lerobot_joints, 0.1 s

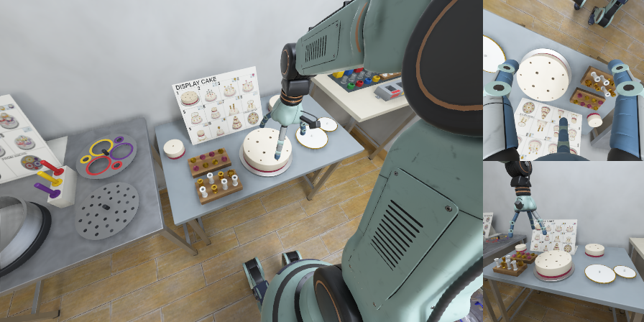R joints 7 7 109 1 56 -98, 410 -50 287, 0 0 -100, 0 100 0, 142, tips 0 -82 147, 71 41 147, -71 41 147. Torso joints 249. Base. Camera 44 190 746, 55 -15 -82, -27 -96 0
{"j1.pos": 6.9, "j2.pos": 6.6, "j3.pos": 108.8, "j4.pos": 1.2, "j5.pos": 55.6, "j6.pos": -97.5, "grip.pos": 100, "thumb_x.pos": 0.0, "thumb_y.pos": -81.8, "thumb_z.pos": 146.7, "index_x.pos": 70.7, "index_y.pos": 40.8, "index_z.pos": 146.7, "middle_x.pos": -70.7, "middle_y.pos": 40.7, "middle_z.pos": 146.7, "t1.pos": 248.9, "forward.pos": 0.0, "left.pos": 0.0, "turn_left.pos": 0.0}

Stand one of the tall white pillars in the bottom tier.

{"j1.pos": 7.0, "j2.pos": 6.4, "j3.pos": 109.0, "j4.pos": 1.3, "j5.pos": 55.5, "j6.pos": -97.6, "grip.pos": 100, "thumb_x.pos": 0.0, "thumb_y.pos": -81.8, "thumb_z.pos": 146.7, "index_x.pos": 70.7, "index_y.pos": 40.7, "index_z.pos": 146.8, "middle_x.pos": -70.7, "middle_y.pos": 40.7, "middle_z.pos": 146.8, "t1.pos": 248.9, "forward.pos": 23.3, "left.pos": 0.9, "turn_left.pos": 4.9}
